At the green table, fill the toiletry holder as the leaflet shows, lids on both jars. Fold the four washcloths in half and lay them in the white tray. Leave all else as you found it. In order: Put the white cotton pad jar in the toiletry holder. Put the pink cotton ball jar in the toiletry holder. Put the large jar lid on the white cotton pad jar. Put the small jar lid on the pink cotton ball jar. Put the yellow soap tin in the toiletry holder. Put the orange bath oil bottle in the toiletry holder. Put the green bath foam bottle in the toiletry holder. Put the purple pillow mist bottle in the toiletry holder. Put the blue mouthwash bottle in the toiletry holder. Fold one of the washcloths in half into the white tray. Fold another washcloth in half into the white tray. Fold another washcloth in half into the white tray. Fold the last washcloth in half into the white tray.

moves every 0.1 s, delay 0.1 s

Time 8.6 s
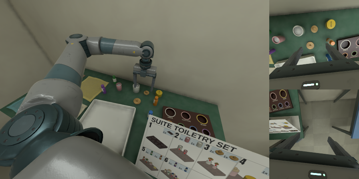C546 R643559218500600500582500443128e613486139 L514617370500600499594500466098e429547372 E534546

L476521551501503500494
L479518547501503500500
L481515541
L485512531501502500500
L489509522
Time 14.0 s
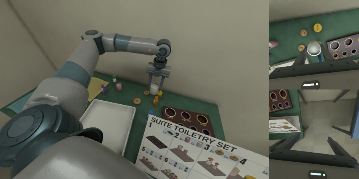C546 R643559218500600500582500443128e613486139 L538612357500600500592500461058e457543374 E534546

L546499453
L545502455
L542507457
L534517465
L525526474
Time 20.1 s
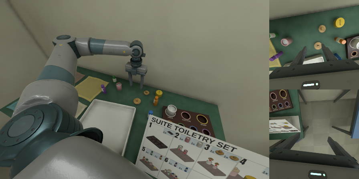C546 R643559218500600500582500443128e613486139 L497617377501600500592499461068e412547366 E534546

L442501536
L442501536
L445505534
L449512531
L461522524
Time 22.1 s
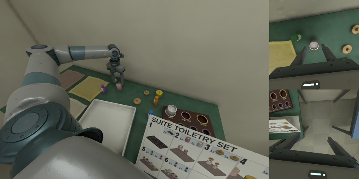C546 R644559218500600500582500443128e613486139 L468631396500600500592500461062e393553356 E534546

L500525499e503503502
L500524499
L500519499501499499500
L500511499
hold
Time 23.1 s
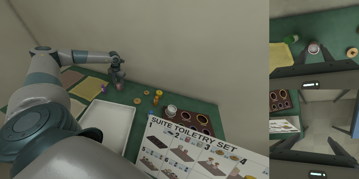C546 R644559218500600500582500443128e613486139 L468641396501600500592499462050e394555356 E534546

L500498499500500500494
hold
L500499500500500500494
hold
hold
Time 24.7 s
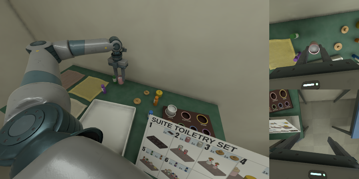C546 R644559218500600500582500443128e613486139 L480615389500600500592500462045e399548359 E534546

L557494466
L558497466
L558498466
L558499465e554496520
L558499465e556495518
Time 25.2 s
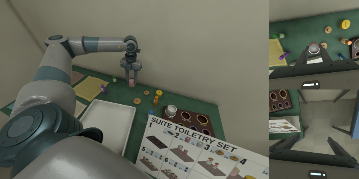C546 R643559218500600500582500443128e613486139 L503613375500600500592500462045e418545368 E534546

L557499466e557495516
L557499466500501500500e561494513
L558498466
L558499466
L558497466
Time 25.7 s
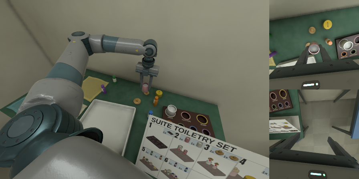C546 R643558218500600500583500443128e612486139 L524613363499600500592501461045e443542373 E534546

L557498466
L557499466
L557499466e566496495
L557499466
L557499466
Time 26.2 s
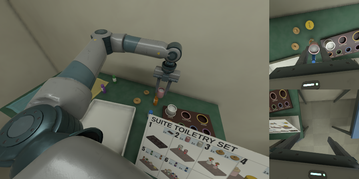C546 R643558218500600500582500443128e612486139 L548613349499600500592501461045e470541373 E534546

L557499466
L557498466
L556499467
L555503468
L551508470
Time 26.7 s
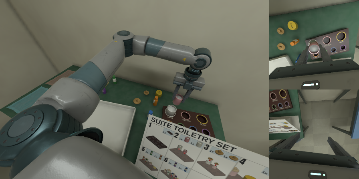C546 R643559218500600500582500443128e612486139 L574613334499600500592501461045e495542366 E534546

L541518475
L530527482
L517535489
L508538495
L502534498
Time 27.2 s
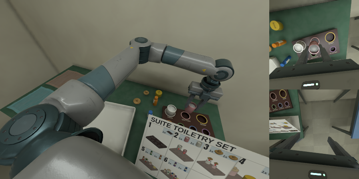C546 R643559218500600500582500443128e612486139 L586623327499600500592501461045e508549360 E534546

L499527499
L498516499
hold
hold
L499499500
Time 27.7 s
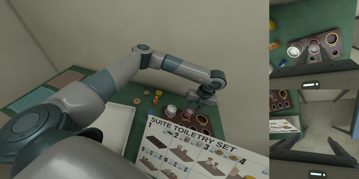C546 R643559218500600500582500443128e612486139 L586632327500600500592500461045e508554359 E534546

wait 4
L498498500
hold
hold
L498504500
L498509501
L497514501
L498516500
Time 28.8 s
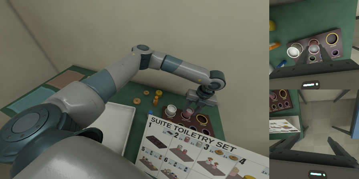C546 R643559218500600500582500443128e612486139 L586634327500600500592500461045e508555359 E534546

L498516500
L499514500e503505498
L499509500e501503499
hold
hold
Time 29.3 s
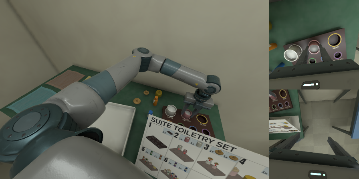C546 R643559218500600500582500443128e612486139 L586639327500600500592500461045e508558359 E534546

hold
hold
L499501500500500500515
hold
hold
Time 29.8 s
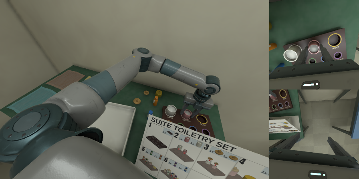C546 R643559218500600500582500443128e612486139 L586640327500600500592500461060e508558359 E534546

hold
L498499499
hold
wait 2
L499492500
L499483500
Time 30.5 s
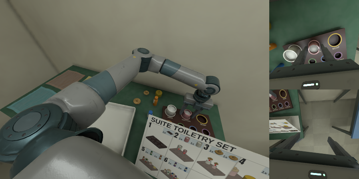C546 R643559218500600500582500443128e612486139 L586640327500600500592500461060e508558359 E534546

L499470500
L498461500
L495455501
L489454503500500500497
L476461509
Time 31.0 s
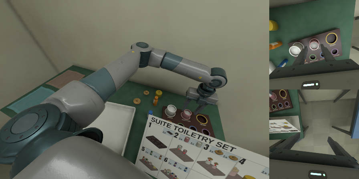C546 R643559218500600500582500443128e612486139 L585625327500600500592500461057e506549360 E534546

L462470515500500500497
L449483520
L443491523500500500497
L440497524
L439499524
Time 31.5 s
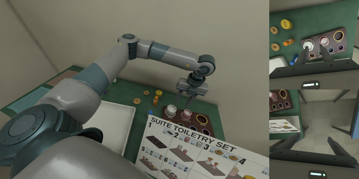C546 R643559218500600500582500443128e612486139 L567618335501600501592500461051e488545368 E534546

L438500524e438498516
L438500524499500501495
L438499525
L438499524499500501497
L438499525
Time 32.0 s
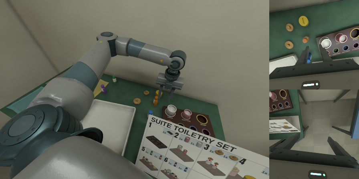C546 R643559218500600500582500443128e612486139 L540618346500600500592500461043e462545374 E534546

L438499524500500500497
L439499525e435499496
L439500524500500500497
L442505523
L446511521500500501500
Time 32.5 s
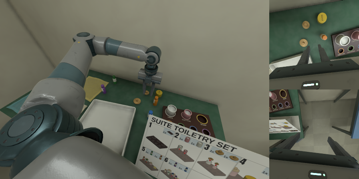C546 R643559218500600500582500443128e613486139 L518618356501600500592499461037e434545372 E534546

L457521517
L469529512
L482535507
L490538503
L496533501
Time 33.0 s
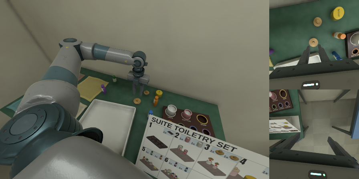C546 R644559218500600500582500443128e613486139 L506629361500600500592500461037e422552370 E534546

L498526500e503509501
Re501499501 L499515500e503504501
hold
hold
hold
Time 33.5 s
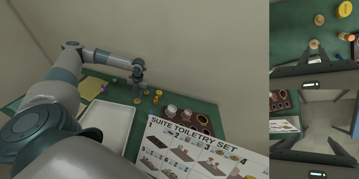C546 R643559218500600500582500443128e613486139 L506636361500600500592500461037e422554370 E534546

hold
hold
L500504499500500500497
L500510499500500500495
L500517499
L499520499
